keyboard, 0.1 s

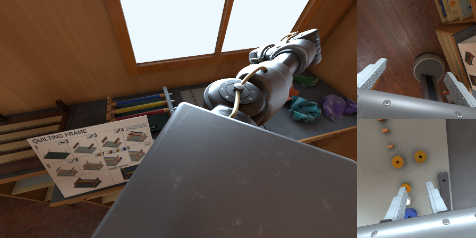R 412 618 635, 0 100 0, 97 0 24, 37. L -585 279 -161, 0 100 0, 44 0 90, 110. Base. Head -64 53. Camera 695, 0 80 61, 100 0 0

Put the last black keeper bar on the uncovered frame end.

R> d18 f8 s11
